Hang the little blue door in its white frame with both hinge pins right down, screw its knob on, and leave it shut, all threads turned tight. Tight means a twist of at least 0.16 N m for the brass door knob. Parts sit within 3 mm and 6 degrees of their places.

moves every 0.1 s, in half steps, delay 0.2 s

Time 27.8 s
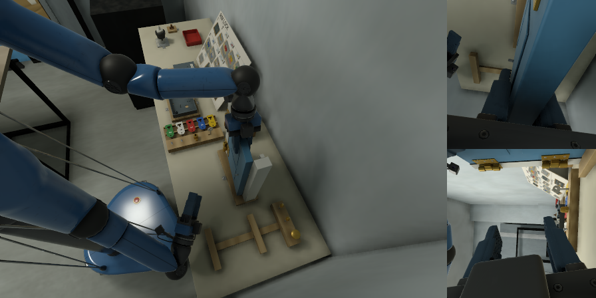C559 R480682314522479595516597518055e418636284 L517647340505596473597502525028e435594363

L492496500501510499500
hold
hold
L499496501
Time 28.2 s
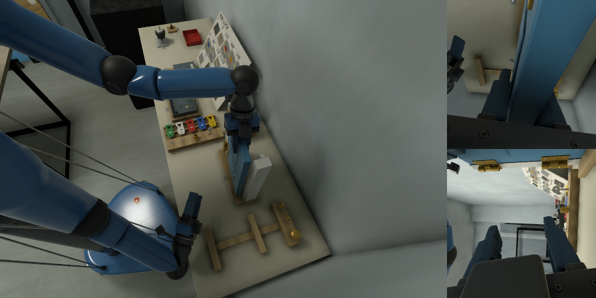C559 R480682314522479595516597518055e418636284 L516647339504596472598501518028e434595363

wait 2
L503496503501498499500
L504496504500496497500
L507496504501494496500
L510496507501492496500
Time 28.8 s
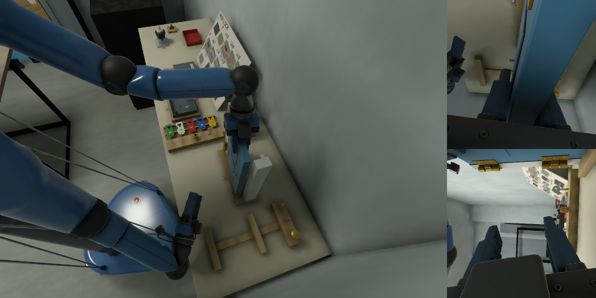C559 R480682314522479595516597518055e418636284 L516647339505596472598501519028e434595363

L510496507500492497500
L509496505501492499500
L509496505503492497500
L507496504503494497500
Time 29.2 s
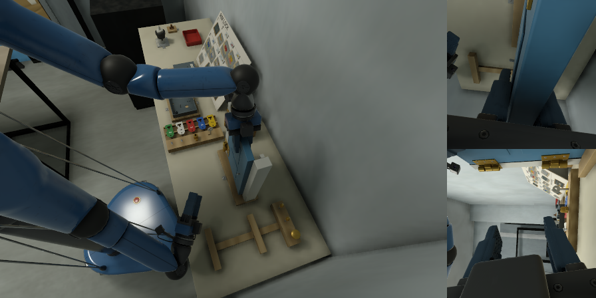C559 R480682314522479595516597518055e418636283 L518647340507596472597500525028e434595364

L507496504503496497500
L506496503503496497500
L503496503
hold
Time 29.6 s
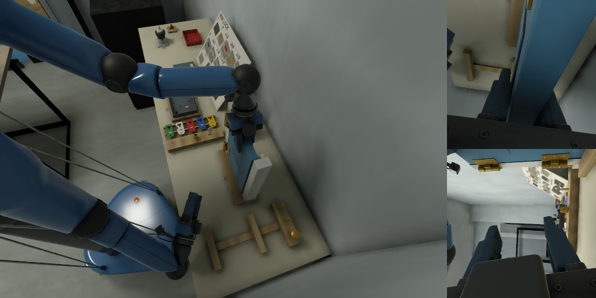C559 R480682314522479595516597518055e418636284 L520647341508596473595500530028e435594364

hold
R524500495487504493475
R551502490473506488500
R570504486463510484500
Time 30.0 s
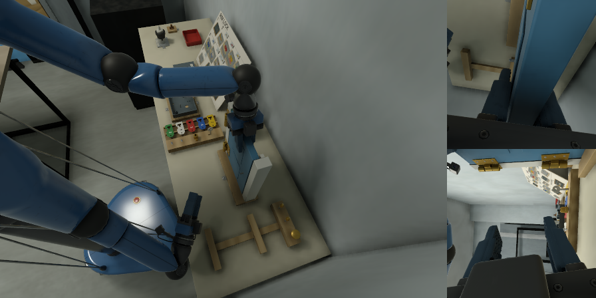C559 R480682314523480595517597516055e418636284 L520647341509596473595500531028e435594364

R586508481453514481500
R595510476447516478500
R601512473442516477500
R601514473440514477500
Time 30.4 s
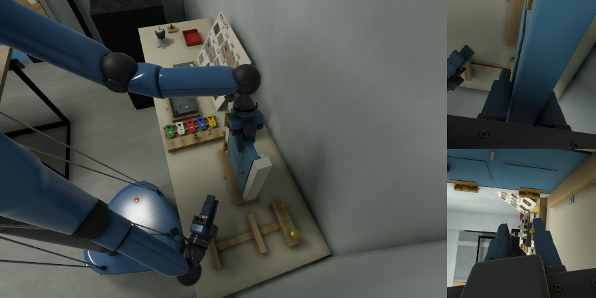C559 R498684311530507595530594483030e419636283 L520647341509596473595500531028e435594364

R601514473437514477500
R598514476435512476500
R597512481435508476500
R596512488435506476500
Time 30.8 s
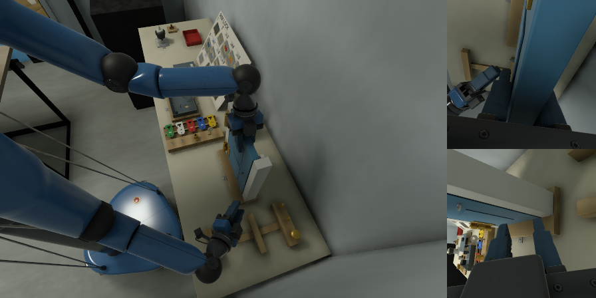C559 R520687305543542580541569441030e422636281 L520647341509596473595500531028e435594364

R592510495435504476500
R579506500441500478500
R564502502451498482500
R543500504466500487500
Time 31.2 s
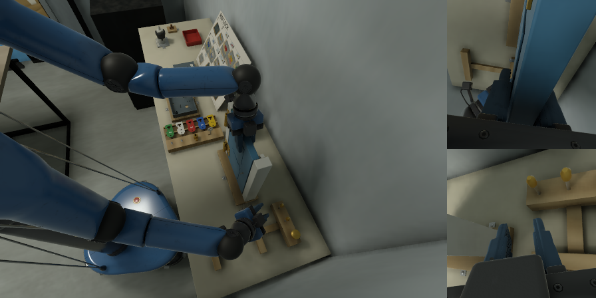C559 R541689303556565551548525416030e429636281 L520647341509596473595500531028e435594364

R526500505477500492500
R513500501
R503500500
hold
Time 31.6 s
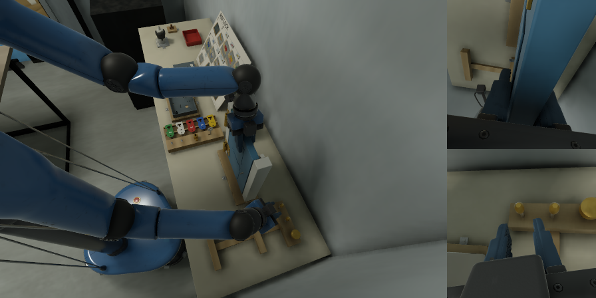C559 R550690303561570536550500414030e435635282 L520647341509596473595500531028e435594364

hold
R504504504499500499500
R510510510
R516512512
R518514513
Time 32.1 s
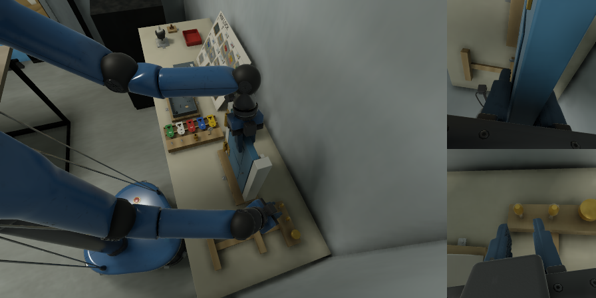C559 R551690304561571536550500414030e436635282 L520647341509596473595500531028e435594364

R518516513
R518516513500500500490
R513512509
R509506505
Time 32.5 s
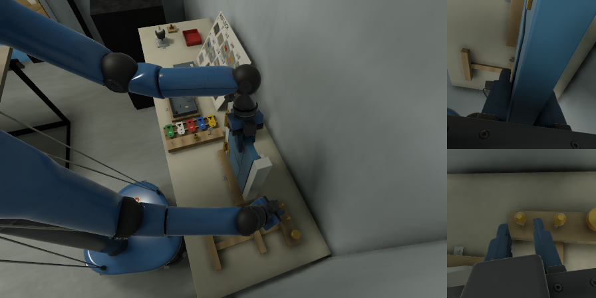C559 R555694306561570536550500414030e441634283 L520647341509596473595500531028e435594364

R503502503
hold
R499498501
R499498501500500500480
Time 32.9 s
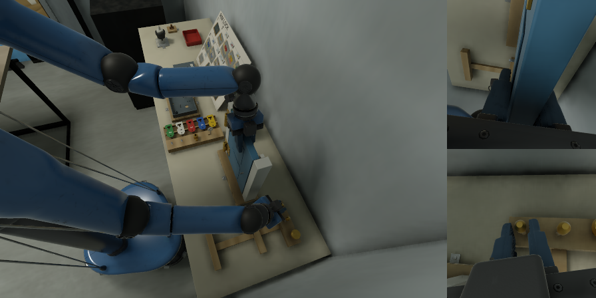C559 R558696308561571535550500414020e444633283 L520647341509596473595500531028e435594364

hold
hold
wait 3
R500488500
R500474500 L500496500500502497522
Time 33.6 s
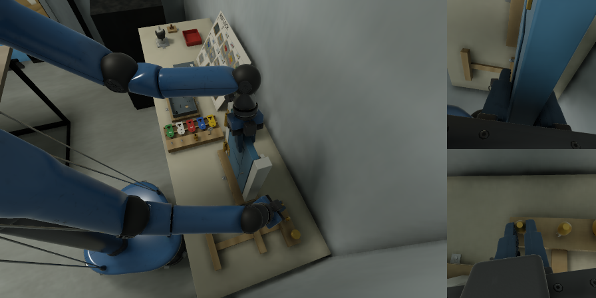C559 R557696308561571535550500414012e444633283 L520647341509596473595500531028e435594364

R497462500
R497456500
R500448500
R501438499
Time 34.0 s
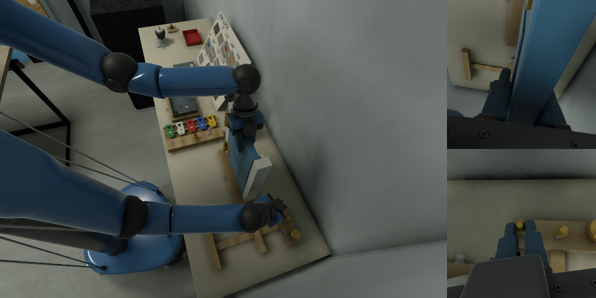C559 R558691308561571535550500413012e443633283 L520647341509596472595500531028e435594364

R503428494501500501500
R502422491
R501412490501500501500
R498406490503500503500 L499496501
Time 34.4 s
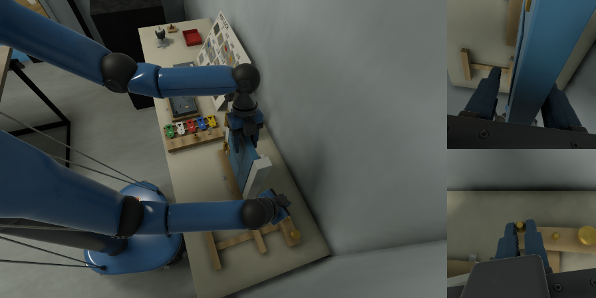C559 R558678307561571535550500413012e442634283 L520646341510596473595499531050e435594364

R493400493503500503500 L496486504
R487400499 L496476507
R483404509501502501500 L496464510
R480406522 L493454513
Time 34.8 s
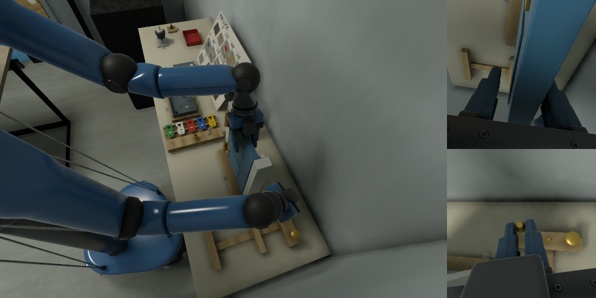C559 R557657305560571536550502413012e444633282 L520645341510596473595499531050e434594364

R476412535500504500500 L491448522500504497500
R471418546500504500500 L486446530498508490500
R465428558501504499500 L478452545495514482500
R462436568500504497500 L468460561495520473540
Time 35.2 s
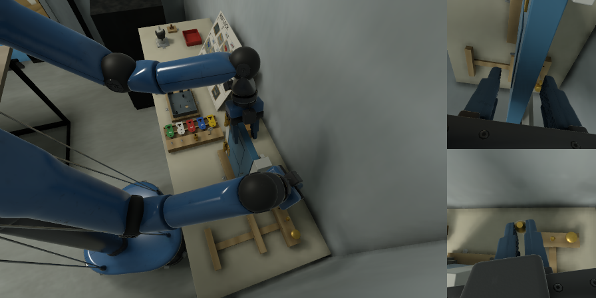C559 R552636309561571535548503412012e447632284 L519636345511596473596498529050e434595366

R456442574500504497500 L459472574496524463540
R452450575500504497500 L451484583495526455540
R448458574500504497500 L447498587498524452538
R441462573 L443508589502518450500
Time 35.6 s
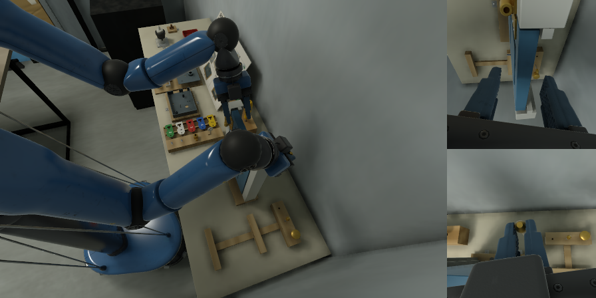C559 R544622324563570533545502411012e448632289 L512627357526591467596478516056e425607373

R433468569 L440516586505510450500
R429474565501502499500 L437520583507504454500
R425480561500502500500 L435524582508498459500
R423486560500502503500 L437526578510494460500
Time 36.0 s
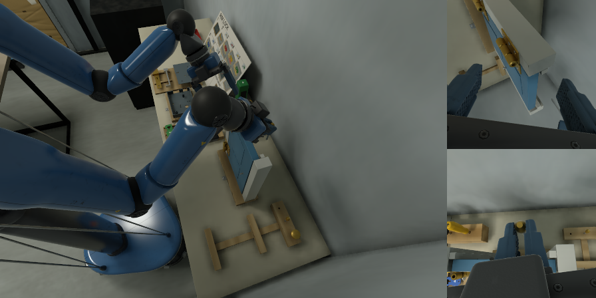C559 R531613340565569532543501410012e446632296 L500628377553576463583444503094e402624381

R423496560500502503500 L442524566509490467500
R425506561500504503500 L453522554507490474500
R439516558499504501500 L468516538505492483500
R453526554499504501500 L481510523504494490500
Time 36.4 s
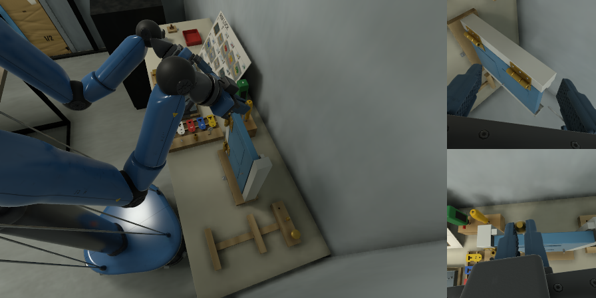C559 R514610354565570530541502409012e440632301 L486633394575559470563422502094e378634380

R471532544499504501500 L492506512501496496500
R489534533497504500500
R501528523 L501500499500500500500
R506520511
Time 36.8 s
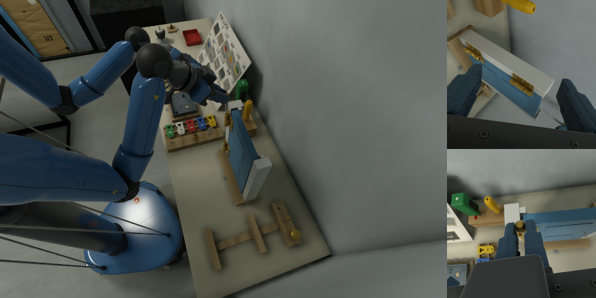C559 R503616365566570527537501407012e435632304 L481635400581553475555416502094e370635377

R507512504
R504508501
hold
hold
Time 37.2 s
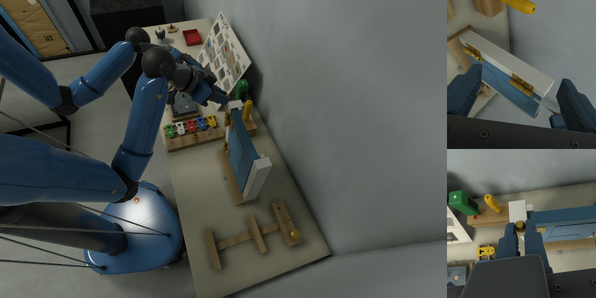C559 R504621369566571525536500407012e434633303 L481635400581553475555416502094e370635377

R500498500
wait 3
L499502499
L499504499
L501502499
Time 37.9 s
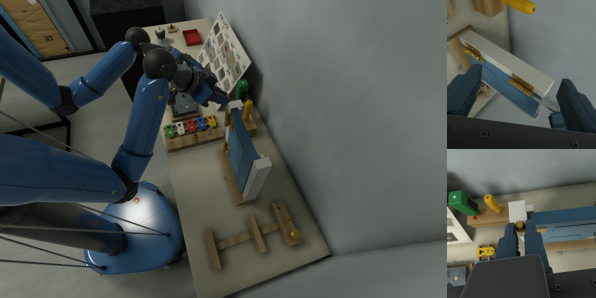C559 R504621369566571526536500407012e434633303 L481635400581553475555416502094e370635377

hold
L500500500
hold
hold
R501500499
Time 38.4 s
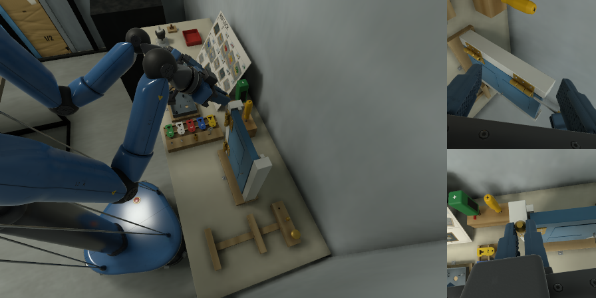C559 R504621369566571526536500407012e434633303 L481636400581553475555416502094e369635377

R503502500
R503506500
R503508500
R500510500
R500514500
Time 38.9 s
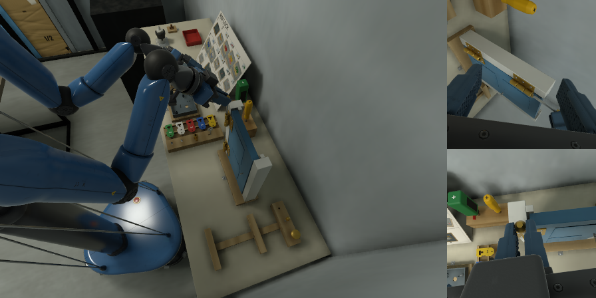C559 R504622369566571526536500407012e434633303 L481636400581553475555416502094e369635377

R500520500
R499526499
R499530499
R500532500
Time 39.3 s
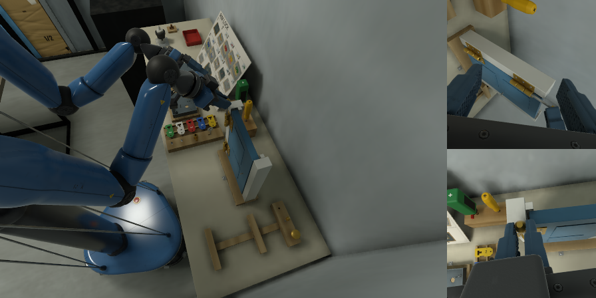C559 R505626369566571526536500407012e432633301 L481636400581553475555416502094e369635377

R500532500
R500534500
R500532500
R500528500
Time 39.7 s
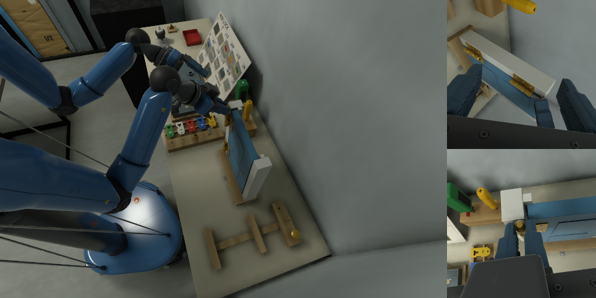C559 R505633369566570526536500407012e430634297 L481636400581553475555416502094e369635377

R500518500
R500508500
R500504500
hold
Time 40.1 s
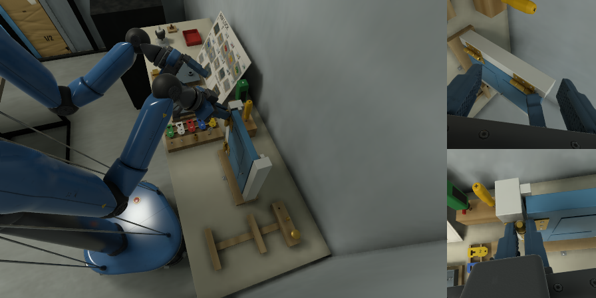C559 R505638369566570526536500407012e428635295 L481636400581553475555416502094e369635377

hold
R500502500500500500515
hold
hold
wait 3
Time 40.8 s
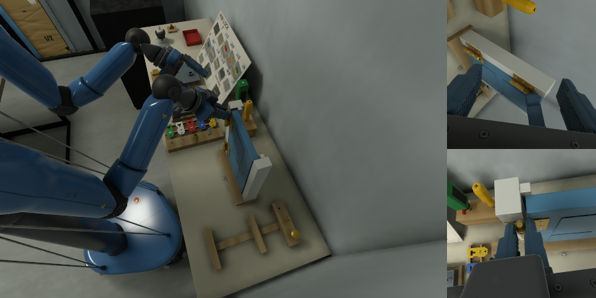C559 R505638369566570526536500407012e428635294 L481636400581553475555416502094e369635377

R497496500
R488486495
R484476488
R489470479501500501500
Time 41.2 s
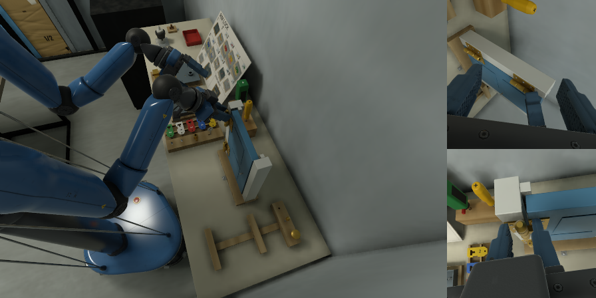C559 R504639369566570526536500407027e428635294 L481636400581553475555416502094e369635377

R500466467
R515464454
R530462444
R547466434
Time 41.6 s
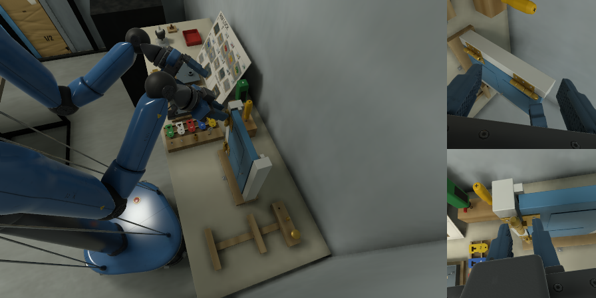C559 R502632364566571526536501407027e428635293 L481636400581553475555416502094e369635377

R560474433
R567478431
R569482431
R572488431
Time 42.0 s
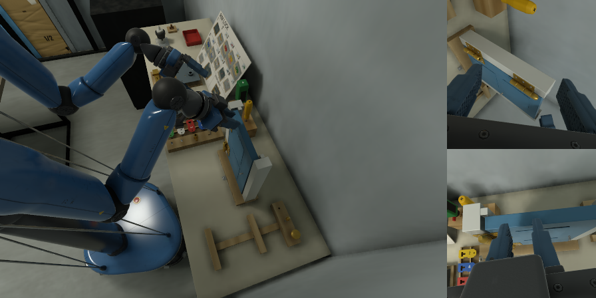C559 R512625350566571526536501407027e430635292 L481636400581553475555416502094e369635377

R574492432
R571496432500498497500
R569500431
R565508430501498499500
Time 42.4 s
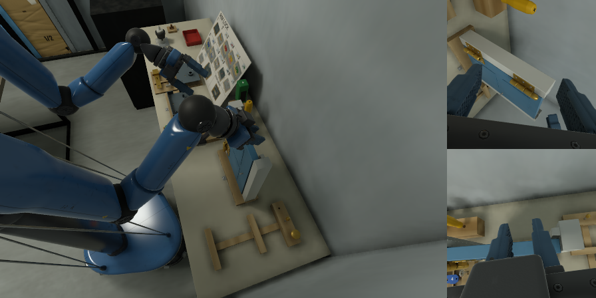C559 R528622335565571527537501407027e438634291 L481636400581553475555416502094e369635377

R564516431503496497500
R557530433500494497500
R547544437500494497500
R539560443501494499500
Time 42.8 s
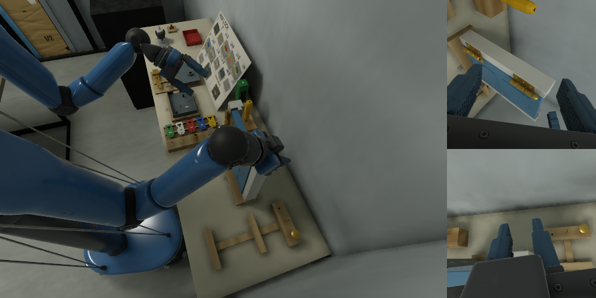C559 R543624320566569529539502408027e444633288 L481636400581553475555416502094e369635377

R531572449500494500500
R521582457497494500500
R513588463497494500500
R506594467499494501500
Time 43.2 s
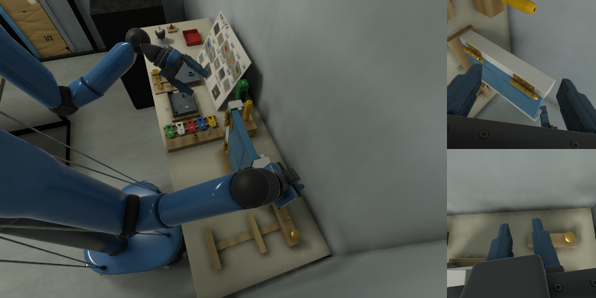C559 R553637307564569533544502410027e444633283 L481636400581553475555416502094e369635377

R502594472499496501500
R499596475499496501500
R498596476
R496594478499498499500
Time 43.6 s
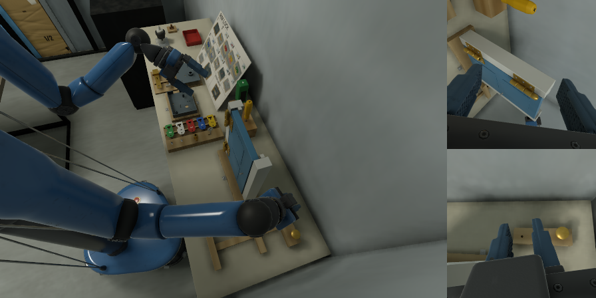C559 R555658299562570535548501412027e440634281 L481636400581553475555416502094e369635377

R496590478
R498576482499500501500
R497560486499500501500
R498542490
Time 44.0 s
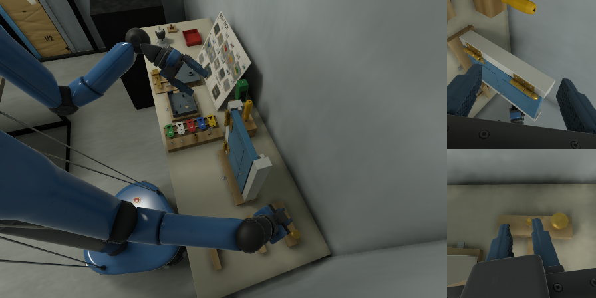C559 R554679294562570536550501414027e439634280 L481636400581553475555416502094e369635377

R498526493
hold
hold
R507504504500500500503
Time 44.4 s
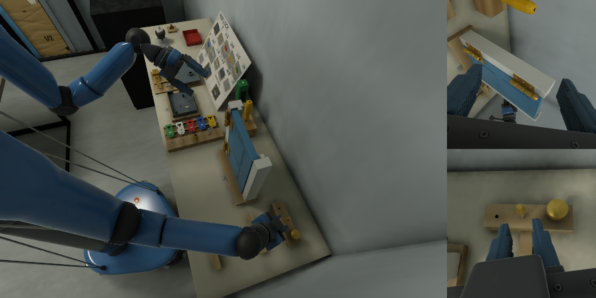C559 R554689292561570536550500414027e440634280 L481636400581553475555416502094e369635377

R513510509
R517514511
R522516512
R523516513497502500500
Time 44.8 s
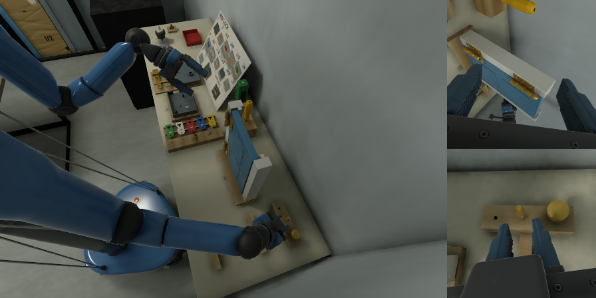C559 R555691293561570536550500414027e442634280 L481636400581553475555416502094e369635377

R520516513497502500489
R515512511500500500500
R509508505
R504502501
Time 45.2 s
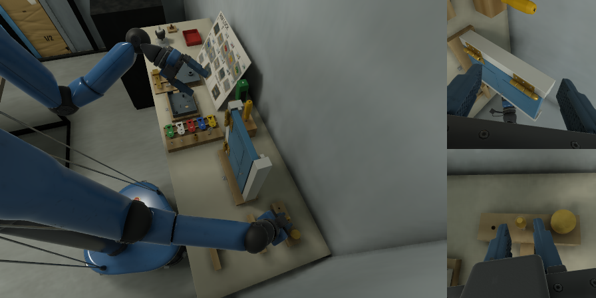C559 R560695295561571535550499413030e447632280 L481636400581553475555416502094e369635377

hold
R500500500500500500480
hold
hold
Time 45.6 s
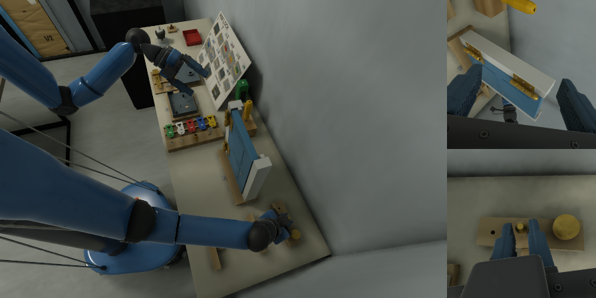C559 R562696296561571535550500413019e449632280 L481636400581553475555416502094e369635377

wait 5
R500502500
hold
hold
R500490500
R500478500
R500464500
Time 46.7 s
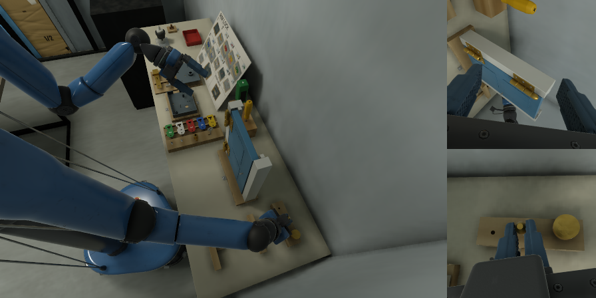C559 R562696296561571535550500413012e449632280 L481636400581553475555416502094e369635377

R499454501
R492450500
R483452501499500501500
R466458499499500504500
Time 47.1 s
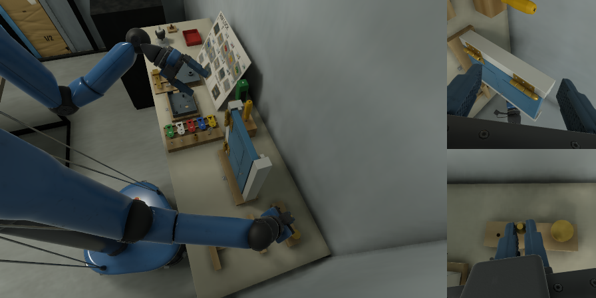C559 R561687296561571535550500413012e447632280 L481636400581553475555416502094e369635377

R449464499499502507500
R426472500496502510500
R412476503493502513500
R406478511492504514500
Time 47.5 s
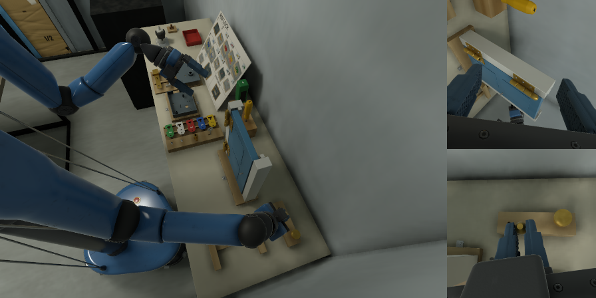C559 R552678296559574533549500413012e440634281 L481636400581553475555416502094e369635377

R405480521492504514500
R409480536493504513500
R417480549492504512500
R427482561492506509500
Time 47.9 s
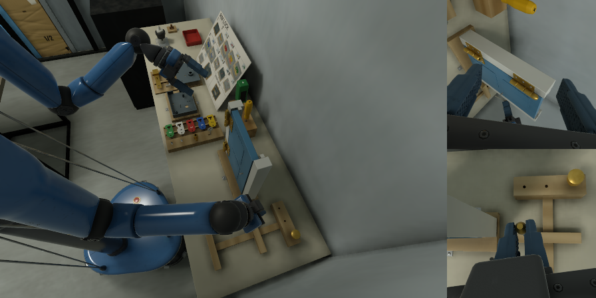C559 R531673299551581527546500411012e424636282 L481636400581553475555416502094e369635377

R435482573495506506500
R445484583499504501500
R454486588500504497500
R460488594503504494500
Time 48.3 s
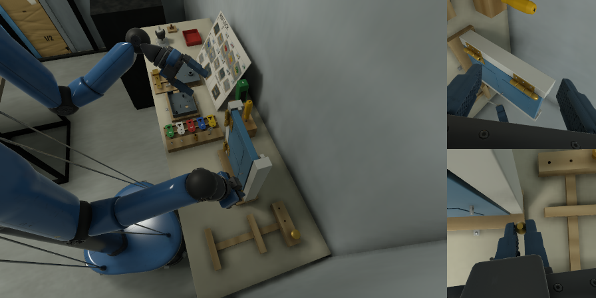C559 R516669313548585520542497409012e413636280 L481636400581553475555416502094e369635377

R467490598505502491500
R471492599507502490500
R473494600508502488500
R473496600509502487500
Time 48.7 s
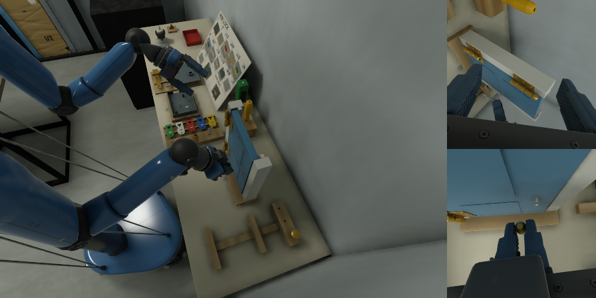C559 R507667334554582519539497408012e412636277 L481636400581553475555416502094e369635377

R473498597509500487500
R478498589508500488500
R486498577507500490500
R500500559507500493500
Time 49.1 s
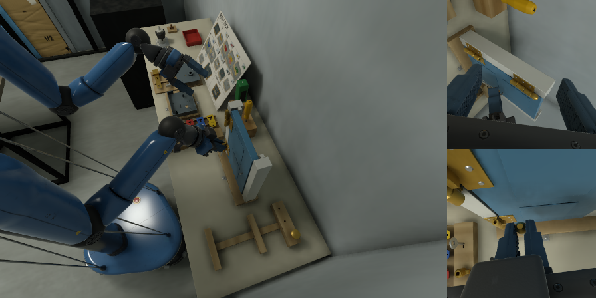C559 R501666356562575523537498407012e417636278 L481636400581553475555416502094e369635377

R507502542504500496500
R515502525
R518502513501500499500
R514504505
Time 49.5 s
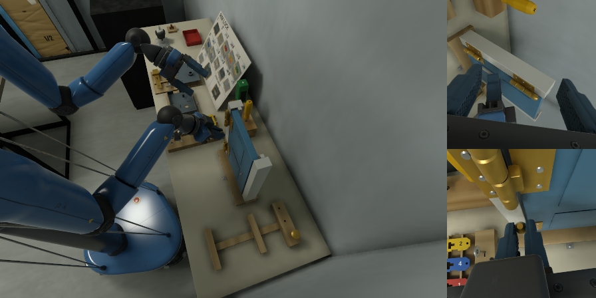C559 R502666368566571526536500407012e422636285 L481636400581553475555416502094e369635377

R509502502
hold
hold
hold
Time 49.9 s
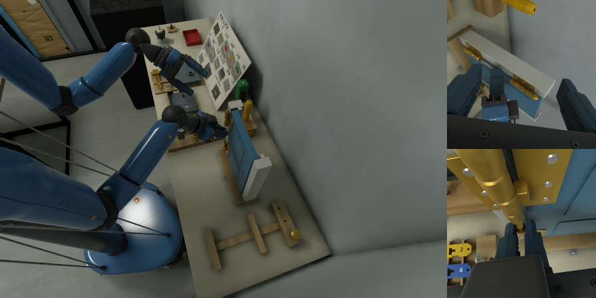C559 R504667369566570526536500407012e423636287 L481636400581553475555416502094e369635377

hold
R501500499
R501502499
R501504499
R500508500
R500512500
R500518500
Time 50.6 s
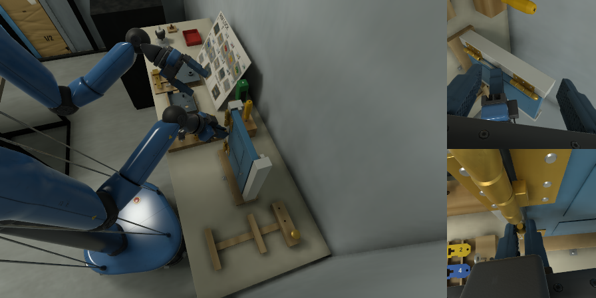C559 R505667369566570526536500407012e423636287 L481636400581553475555416502094e369635377

R499524499
R499528499
R500532500
R500534500
